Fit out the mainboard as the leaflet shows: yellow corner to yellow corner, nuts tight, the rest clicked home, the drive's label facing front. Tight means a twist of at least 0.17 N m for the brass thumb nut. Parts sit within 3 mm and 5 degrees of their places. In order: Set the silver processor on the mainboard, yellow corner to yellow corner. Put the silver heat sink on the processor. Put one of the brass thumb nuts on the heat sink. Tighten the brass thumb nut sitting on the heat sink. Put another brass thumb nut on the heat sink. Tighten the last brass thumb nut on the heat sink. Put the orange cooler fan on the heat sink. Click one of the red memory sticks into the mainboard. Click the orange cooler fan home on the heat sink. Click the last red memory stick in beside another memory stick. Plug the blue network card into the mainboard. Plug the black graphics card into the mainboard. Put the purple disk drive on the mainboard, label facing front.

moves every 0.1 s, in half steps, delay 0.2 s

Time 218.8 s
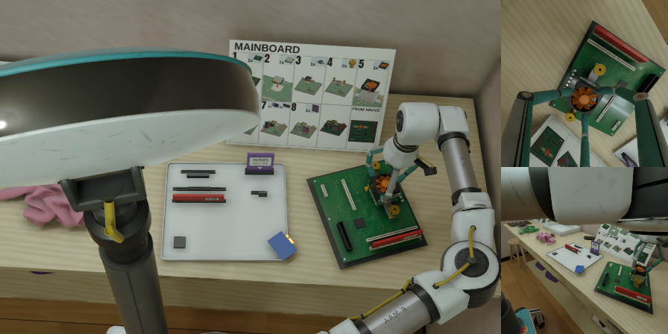C562 R598846422500600500404500473061t500467698i532521699m467521699e605763333

R496498499
R496504499m526490494
R496508499
R497510497
R497510497m525490494
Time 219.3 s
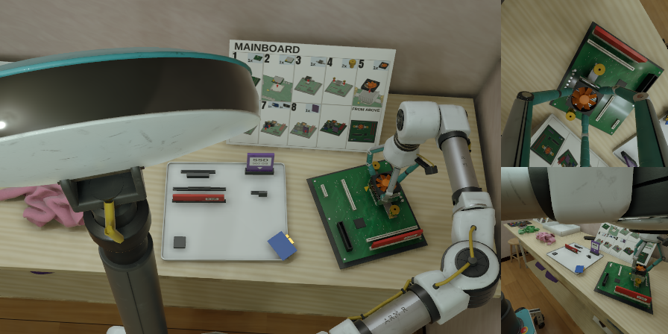C562 R598845422500600500404500473061t500467698i532521699m467521699e605763333

R497508497
R497506497
hold
R498502498
hold
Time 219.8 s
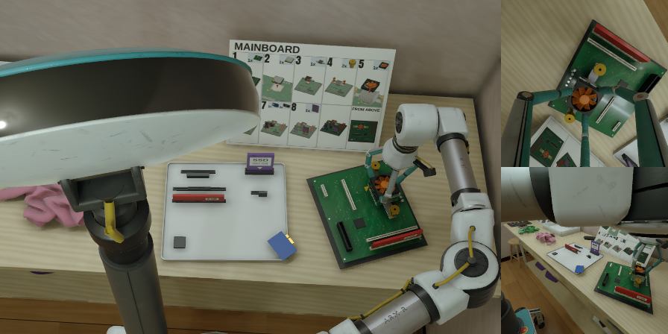C562 R598848422500600500404500472061t500467698i532521699m467521699e605764333

hold
hold
R498504498m524491495
R498508500
R498510500
R496512499
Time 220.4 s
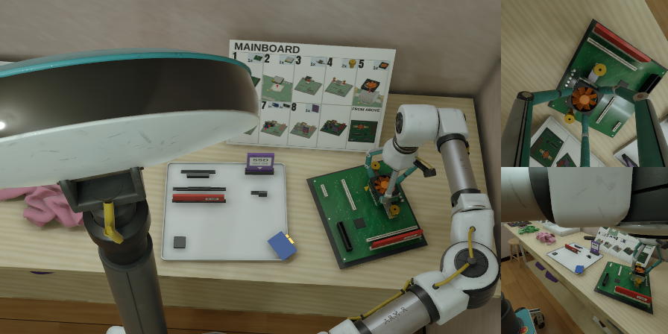C562 R598848422500600500404500473061t500467698i532521699m467521699e606764333

hold
R497514497
hold
hold
hold
hold
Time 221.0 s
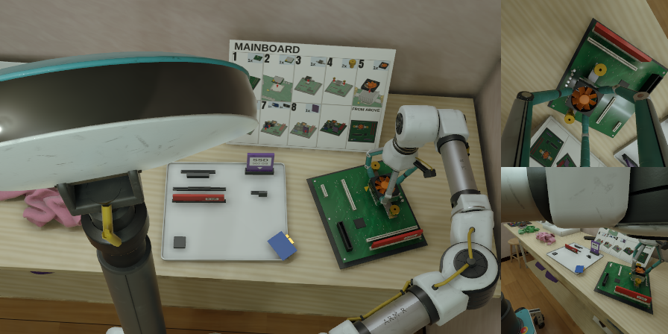C562 R598848422500600500404500473061t500467698i533520699m468521698e606765333

R498516498
hold
hold
R497514497
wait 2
R497514497501500496500t500510498i475492495
R497516497502500492500
R497516497503498495500
R499514496504498501500
R500514498503500507500t500513498i479487496m520487496
R500516498496500507500
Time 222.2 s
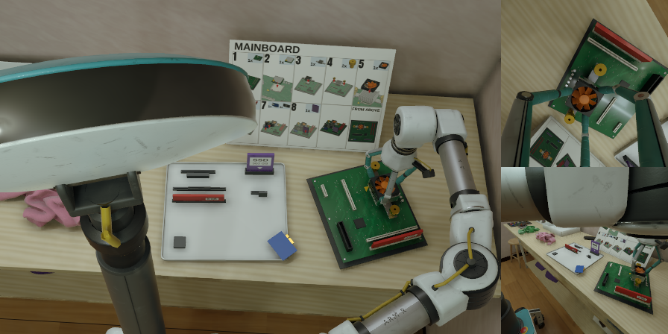C562 R598848422501600501404502473061t500466698i533520698m468520698e606764333

R500516500493500503500
R498514502491500496500
R496514501494500492500
R497514497499500494500m521491495
R499514496504500499500
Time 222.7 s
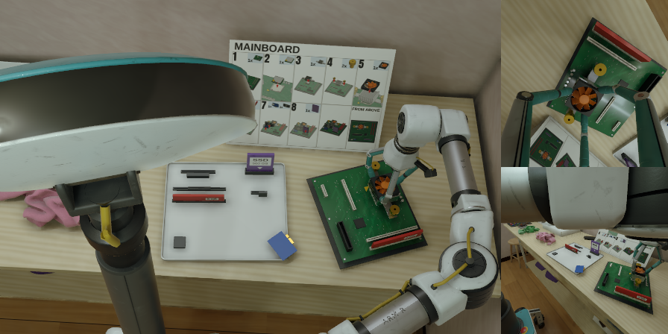C562 R598849422498600499404498472060t500466698i533519699m468518698e605765334

hold
Rt500514497m520492496
R498516498
hold
hold
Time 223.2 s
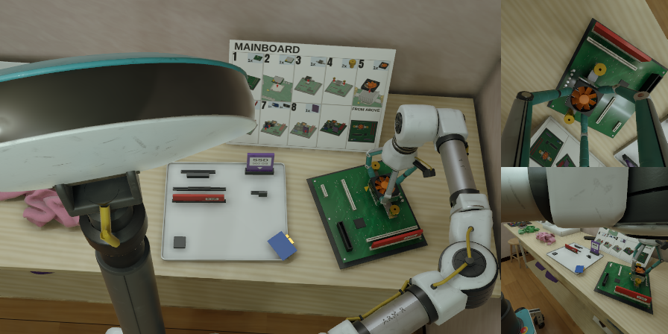C562 R598849422500600500404500473060t500466698i533519698m468518698e605765334

R498500498m521493496
R498502498t500510498i484491497m516495497
Rt500503499i494497499m505498499
Rt500499500i501500500m499500500
Rt500499500m499500500
Rt500498500i502501500m499501500
Rt500498500i502501500m498501500
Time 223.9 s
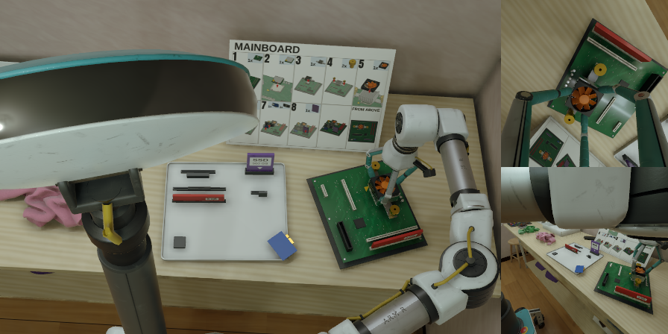C562 R598849422500600500404500473063t500465698i534520698m466519698e605765334

Rt500497500i503502500m498502500
Rt500498500i503502501m498501500
R498500498m500501500
R498496498i504503501m501500500
R498492498i504503501
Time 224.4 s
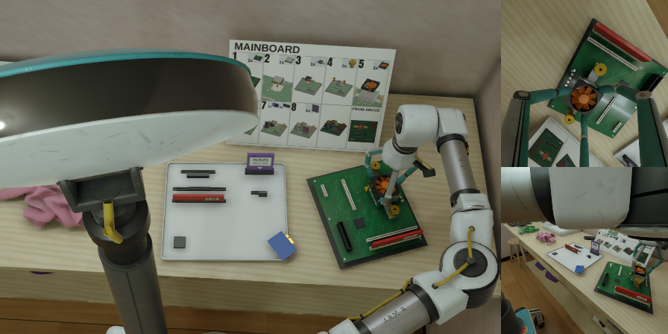C562 R598849422500600500404500473068t500461698i535520698m464520698e605765334

Rt500498501i500500501m500500501
Rt500497501m499500501
R497494497i498499500m499501501
hold
hold
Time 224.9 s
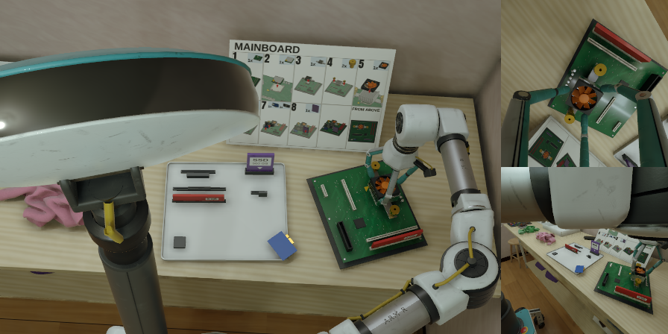C562 R598848422500600500404500473071t500459699i538522699m464521699e606765333

Rt500499500
Rt500502500i498499500m502498500
R498496498t500504500i496498500m504497500
Rm504497500
Rt500504500i496498500m505498500
R496496499t500504500i501500500m500501500
Rt500504500i501500500
Rt500502500i495497500m505497499
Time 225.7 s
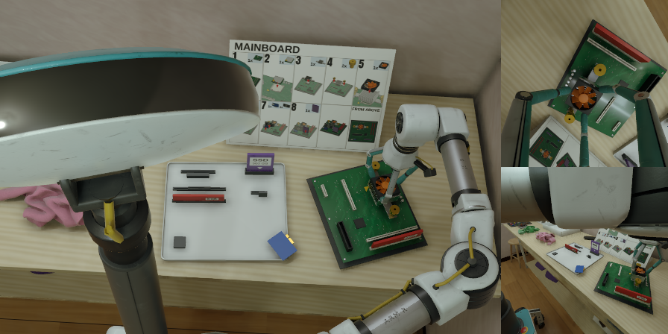C562 R598848422500600500404500472064t500463699i534520699m466519700e606764333

Rt500510498i484491497m517490496
Rt500519495i474485493m526485493
Rt500522494i471484492m529485492
hold
Rm528485492
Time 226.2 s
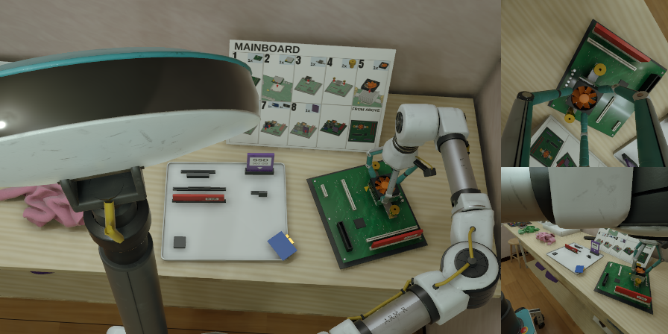C562 R598848422500600500404500473059t500467698i533518699m468518699e606764333

hold
Ri471485492
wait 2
R497498497
hold
R497500497
R497502497
hold
R498502498
R498504498
hold
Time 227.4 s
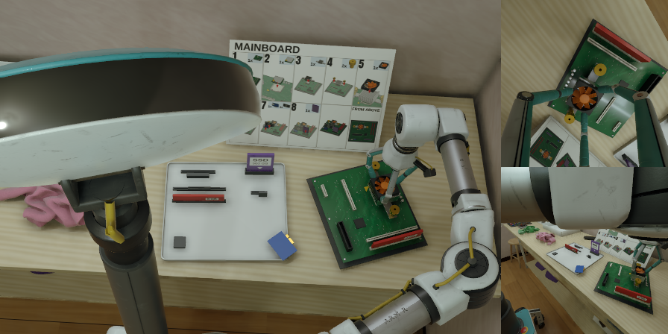C562 R598848422500600500404500472059t500467698i533518699m468518699e606765333

R497506497
hold
R497508497
hold
R497510497
hold
R497512497
R497514497
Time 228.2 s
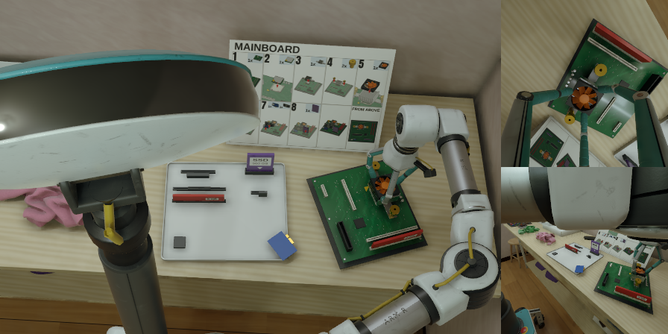C562 R598848422500600500404500473059t500467698i533518699m468517699e606765333

hold
R498498500
Rt500519496i472487493m528487493
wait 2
R497500497
hold
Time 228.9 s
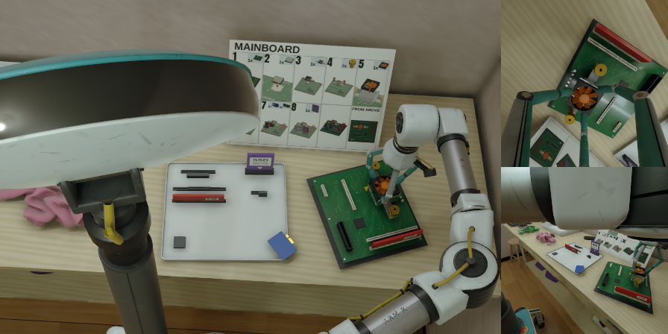C562 R598848422500600500404500473059t500467698i533518699m468517699e605765334

hold
R497498497
R497496497
R497494497
hold
R496492499
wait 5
R497492497
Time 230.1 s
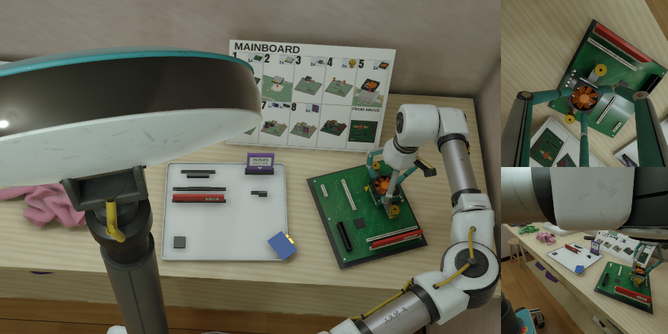C562 R598848422500600500404500473059t500467698i533518699m468517699e606765333

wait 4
R495490497
R495488497t500519496i471486492m529487492
hold
hold
Rt500509498i485493497m515493497
Rt500499500i500499500m500499500
Rt500498500i501500500m499500500
